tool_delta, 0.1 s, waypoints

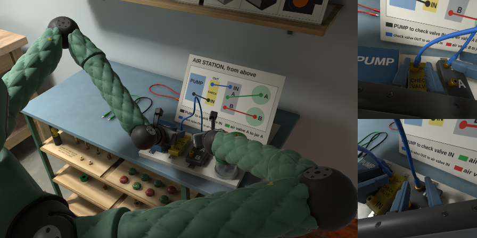R 49 850 1018, -18 52 84, 98 0 21, 29. L -46 855 1048, 54 48 69, 79 0 -61, 29. Base. Camera 941, -3 60 80, 100 5 0

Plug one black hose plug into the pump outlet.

R508499471501499500500 L506499467500500500500 B500499500
